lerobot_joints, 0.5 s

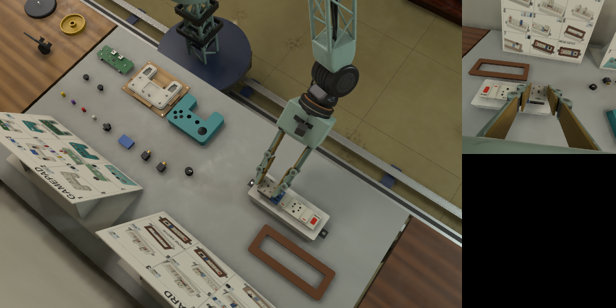R joints 24 62 95 92 -41 -34, 774 -574 93, -1 -71 -71, -100 2 0, 46. Torso joints 228. Base. Camera 925 -902 1124, -26 30 -92, 80 60 -3
{"j1.pos": 24.1, "j2.pos": 61.5, "j3.pos": 95.3, "j4.pos": 92.0, "j5.pos": -40.6, "j6.pos": -33.9, "grip.pos": 26, "t1.pos": 228.2, "forward.pos": 0.0, "left.pos": 0.0, "turn_left.pos": 0.0}

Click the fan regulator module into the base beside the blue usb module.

{"j1.pos": 24.2, "j2.pos": 62.3, "j3.pos": 94.9, "j4.pos": 91.4, "j5.pos": -40.6, "j6.pos": -33.1, "grip.pos": 21, "t1.pos": 228.2, "forward.pos": 0.0, "left.pos": 0.0, "turn_left.pos": 0.0}
